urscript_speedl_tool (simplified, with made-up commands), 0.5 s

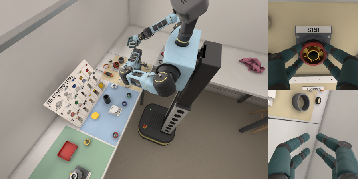R -47 777 1047, -72 67 20, -68 -73 1, 13, tips 19 -15 131, 19 14 131, -19 14 131, -19 -14 131. L 20 902 806, -1 100 -1, -39 -1 -92, 44, tips 19 30 131, 19 -30 131, -19 -30 131, -19 31 131. Base. Camera 937, 0 83 56, 100 0 0

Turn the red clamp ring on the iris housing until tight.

right: speedl(in_tool([0.000, 0.000, 0.000, 0.00, 0.00, 0.00]), a=5)
right: rq_move(226)
right: set_thumb([0.000, 0.000, 0.000])
right: set_index([0.000, 0.000, 0.000])
right: set_middle([0.000, 0.000, 0.000])
right: set_ring([0.000, 0.000, 0.000])
left: speedl(in_tool([0.000, 0.000, 0.000, 0.00, -0.02, 2.01]), a=5)
left: rq_move(189)
left: set_thumb([0.000, 0.000, 0.000])
left: set_index([0.000, 0.000, 0.000])
left: set_middle([0.000, 0.000, 0.000])
left: set_ring([0.000, 0.000, 0.000])
set_base([0.000, 0.000, 0.000])
